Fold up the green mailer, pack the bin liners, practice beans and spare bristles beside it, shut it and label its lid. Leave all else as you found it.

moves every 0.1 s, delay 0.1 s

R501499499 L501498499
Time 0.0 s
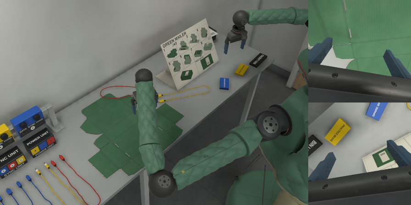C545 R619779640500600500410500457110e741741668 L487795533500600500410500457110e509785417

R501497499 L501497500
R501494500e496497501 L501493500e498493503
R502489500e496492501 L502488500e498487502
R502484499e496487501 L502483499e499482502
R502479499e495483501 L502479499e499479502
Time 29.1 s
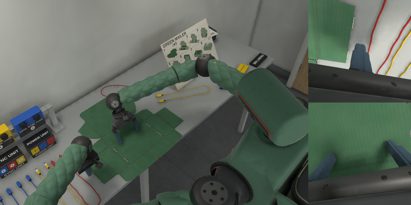C545 R467823508533588467429500429109e566746563 L424818448500600500429500430000e413720330

L500510497
R502504498 L501509498
L502505499
hold
hold
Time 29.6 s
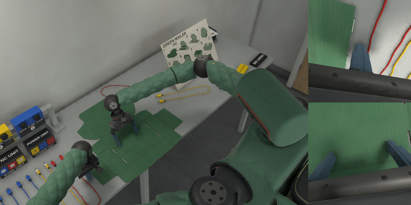C545 R465823506533588467429500429110e565747563 L423823447500600500429500430000e413722329

L501498500
hold
R504505502 L502500501
R505506504 L502503503e497499512
R505507505e498505498 L503504505e498501512
R505507504 L503502506
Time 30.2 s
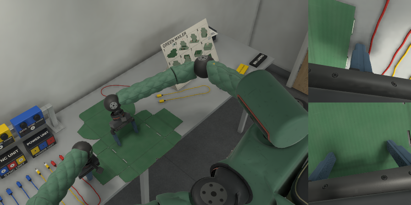C545 R466823507533588467429500429110e566747563 L424824448500600500429500430000e412722331

L504501505
L505500504
L505500505
L505499505
L505498504
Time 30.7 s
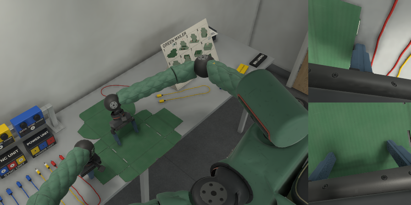C545 R466823507533588467429500429110e566746563 L425825450500600500429500430000e412722334

L503497502
L502495501
L502493501
L503490501
L503489502
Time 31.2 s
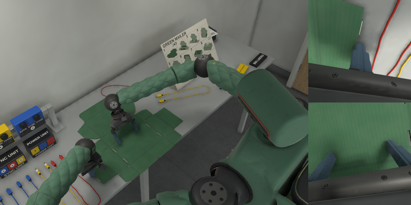C545 R466823507533588467429500429110e566746563 L426822451500600500429500430000e412722334

L504487503
L505486504
L506485505
L507485506e498494506
L509485508
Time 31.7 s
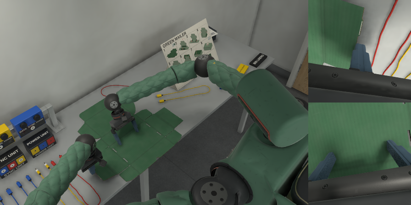C545 R466823508533588467429500429110e566747563 L427816452500600500429499429000e412719335

L510486509
L511487510
L512490511
L512494511
L513497512
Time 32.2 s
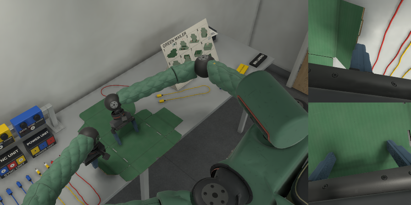C545 R466823508533588467430500429110e566747563 L432810457499600500429499429000e411717338

L515500514
L515499514
L509498508
L504499503
L502499500
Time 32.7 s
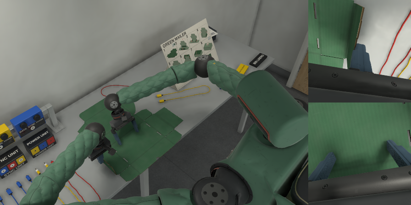C545 R466823508533588467430500429110e566747563 L437810462500600500429500430000e410718344

hold
L502496498
L503483489500503500500
L506471480500506500500
L515478485500511500500
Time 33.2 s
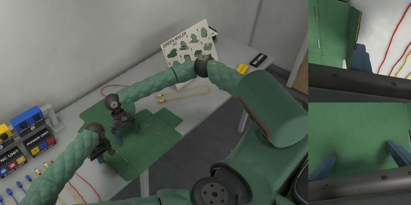C545 R466823508533588467430500429110e566747563 L437804457500600500426500433000e411716338

L523495496500517500500
L526503502500519500500e498500516
L527504503500519500500
L528503503500520500500
L527503501499519500500
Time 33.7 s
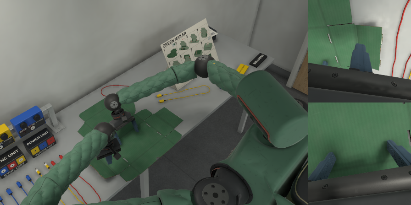C545 R466823508533588467430500429110e566747563 L451804457500600501408500462000e410715342

L526503501499519500500
L526504502500519500500
L527504502500519500500e498502519
L528504502500519500500e498502520
L527503503500519500500e498502520
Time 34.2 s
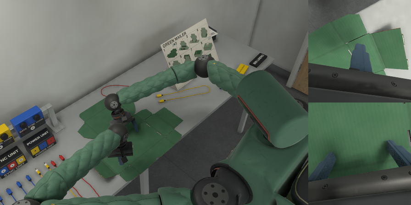C545 R466823508533588467430500429110e566747563 L466807458500600500400500500000e409716350

L527503502500519500500e499504521
L527503502500519500500e499501522
L527504502500520500500
L527504502500520500500
L526503502500519500500
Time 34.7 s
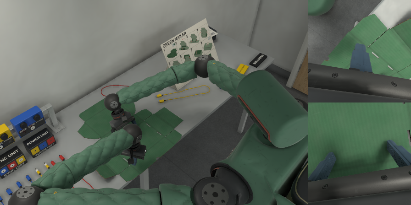C545 R466823508533588467430500429110e566747563 L480809458500600500407500537000e409716361

L526503502500519500500
L527503502500519500500
L527504503500519500500
L527506504500518500500e501504527
L528517508500515500500e504511535
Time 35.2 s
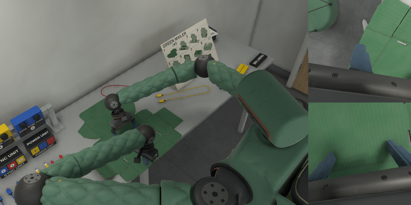C545 R466823508533588467430500429110e566747563 L492812460500600500423500564000e410718374

L527526512500510500500e505518538
L518520510500505500500
hold
L501499500
hold
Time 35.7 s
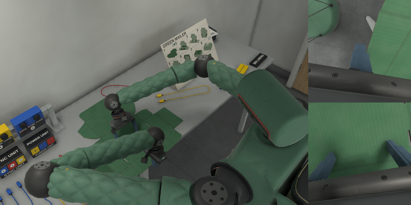C545 R466823508533588467430500429110e566747563 L500820463500600500430500571000e411723385

hold
hold
L500499501
hold
L500499500
hold
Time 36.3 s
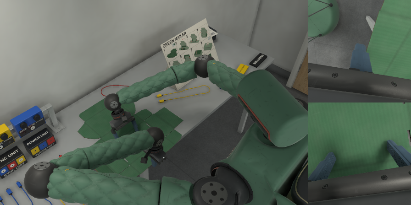C545 R466823508533588467430500429110e566747563 L499820463500600500430500571000e411723385

hold
hold
R504507502 L503507505
R505507504 L504514508500499500500
R505507505 L503513506
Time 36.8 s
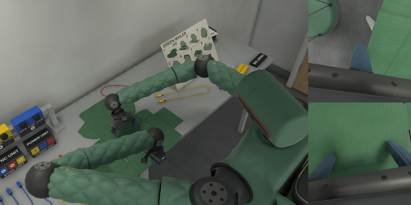C545 R466823508533588467430500429110e566747563 L500823465500600500429500571000e412725387

R505507504 L501507503
L499502503
L498500504
L497499505
L496499504
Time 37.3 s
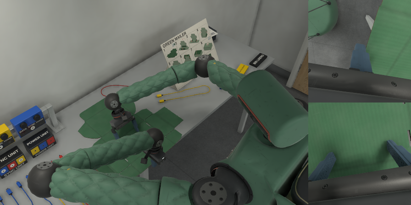C545 R466823509533588467429500429110e566747564 L499825467500600500429500570000e412727388

L498498503
L498496502
L499494502
L499493502
L499492502
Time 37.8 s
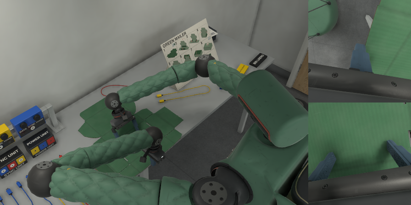C545 R466823509533588467429500429110e567747564 L498823468501600500429501570000e412726388

L498490503
L498488503e500490501
L497486504e499490499
L496485505e499491498
L494485507
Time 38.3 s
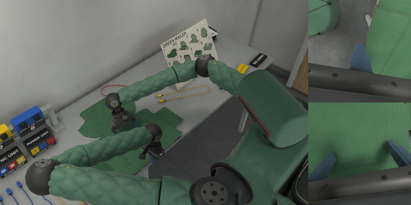C545 R466823510533589467429500429110e567747564 L497817469501600499429501571000e412722387

L492484508
L492486509
L491487510
L490489511
L489492512
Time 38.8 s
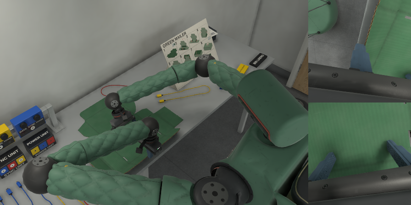C545 R466823510533589467429500429110e567747564 L493811472501600499429501571000e411717386

L488494513
L486496515503499503500
L484499517505499506500
L484501517509500509500
L484503516512500512500e501498504
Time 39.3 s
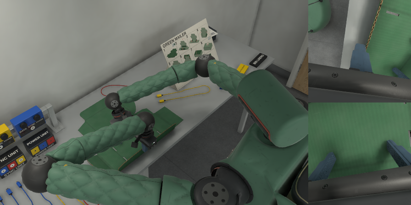C545 R466823510533589467429500429110e567747564 L485810480492599509430488570000e411715386

L485505514513500514500e501502505
Re498508497 L486506514513500515500e501507506
Re498508497 L488508512513500513500e501511506
L490510511512500512500
L492509508510500510500
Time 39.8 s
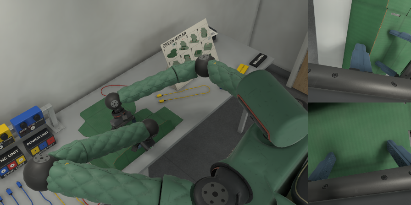C545 R466823510533589467429500429110e567747564 L479814487470590531436457564000e412718388

L495508506507500508500
L497506504504499505500
hold
L501501500500500500500
hold
R505507498500499499470 L502497499
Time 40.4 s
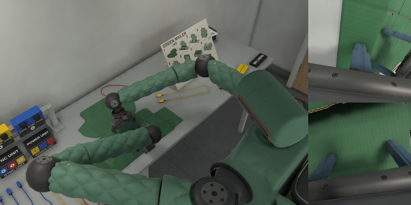C545 R466823510533589467429500429110e567747564 L477815488465586536438450561000e412721389

L507480494
L512463490500498499500e500479497
R505507499 L511468493501493497500
R503504501 L508482500502486495500
R493490510 L504495505502483494500
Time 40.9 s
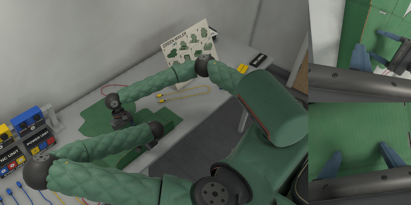C545 R466823509533589467430500429080e567747564 L481804485465587534433451556000e412716389

R482474521500499500500 L502498507502482493500
R476467526500494502500 L503499506503482493500
R477472526500489504500e479485491 L503499505503483493500
R481483524500485506500e480490490 L503499505503483493500e500512506
R485493522500483506500e483496490 L503500506503483494500e502510506
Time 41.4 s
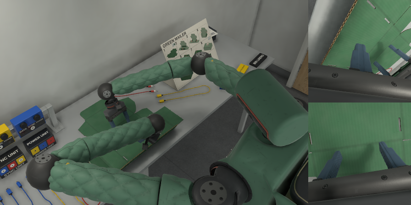C545 R455811522533590472441496420080e560739561 L482804489467591526411461525000e412722391

R486497521499482506500e483499489 L503500506503483494500
R486498521499482507500e485500490 L503500507503483493500
R485497520500482507500e486498490 L503500507502482493500
R486497520500482507500 L503500506502483494500
R486497520500482507500 L503500506503483494500
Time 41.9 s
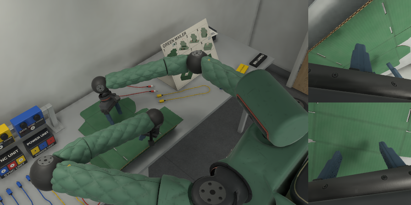C545 R447811532531593480468490406080e555736559 L482804492470593520404471495000e413727394

R485497521500482507500 L503500506503482493500
R485497520499482506500 L503500507503483493500
R485498519499482506500 L503499507503483493500
R486498519500482507500 L503499507503483494500e502511503
R486497520500482507500 L503499507503483494500e502510503
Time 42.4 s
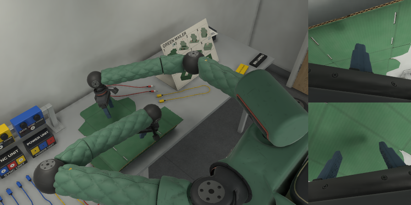C545 R438810545524596489507487401080e550735556 L483804496477596517410485460000e414734394

R486497520500482507500 L504500507503483493500e503512503
R485497519499483507500 L503501506503483493500
R485496520499483507500e484502488 L503503506503483494500
R485497520500482507500e485501488 L503509507502484494500
R485497519500482507500e484503487 L503523505501489496500
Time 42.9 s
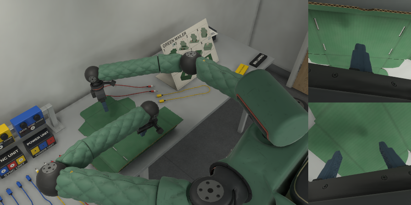C545 R430809555516599493538488408080e547734553 L484806499483597515424497435000e415740395

R485497520500482507500e482506486 L502536502501494498500
R484496519500482507500e483506485 L501537500
R485500518499483506500e483508483 L501530500
R489516514499487505500e483515481 L501520500
R494531510500491504500 L502514500
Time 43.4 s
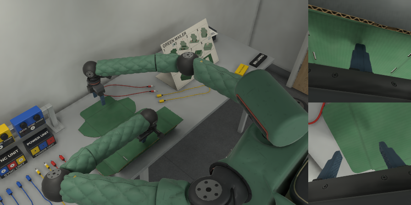C545 R421809565506600496566493425080e543735550 L484823500485598515430500429000e417750394

R498525504501495502500 L502507500
hold
hold
hold
R502504503 L502508500
